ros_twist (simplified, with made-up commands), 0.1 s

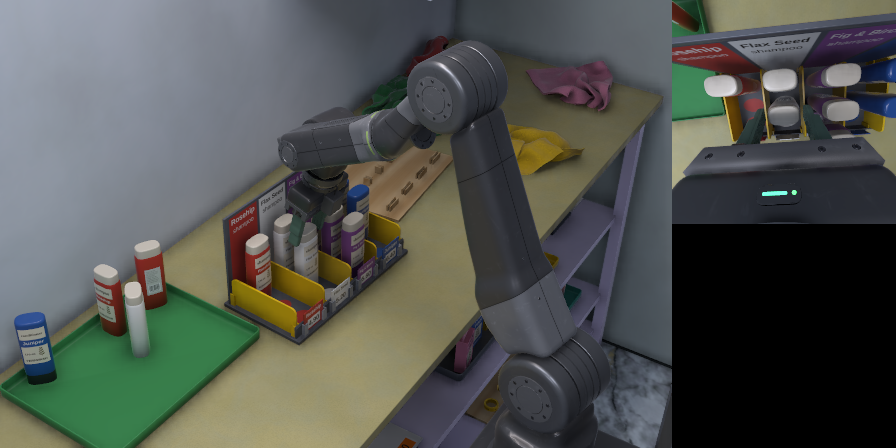R 598 -157 139, 26 -1 -97, -6 -100 0, 54. Base. Camera -276 1054 1212, 45 -68 -58, -83 -56 0

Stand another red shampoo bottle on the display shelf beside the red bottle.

twist: {linear: {x: 0.008, y: 0.003, z: 0.109}, angular: {x: 0.00, y: 0.00, z: 0.00}}
gripper: {position: 0.054}
cmd_vel: {linear: {x: 0.000, y: 0.000}, angular: {z: 0.00}}
